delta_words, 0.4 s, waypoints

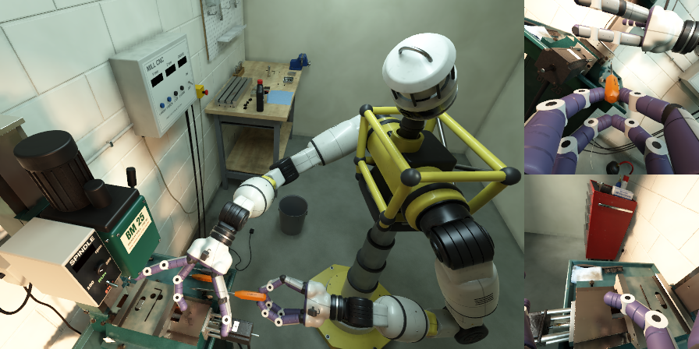R -264 880 386, -49 45 -75, -87 -28 40, 202, tips 29 -158 208, 29 164 206, -29 -3 223, -29 -164 206. L 7 1001 487, -97 10 22, 11 -64 76, 20, tips 29 23 234, 29 -23 234, -29 -9 233, -29 9 233. Camera 1065, 0 64 76, 100 0 0

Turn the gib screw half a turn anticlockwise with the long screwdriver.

R right 0t500500500i500500500m500500500r500500500 L left 7 down 13 near 31 tipnear 11 ccw 1 tipleft 4 close 15t500470485i500544477m500542475r500459475
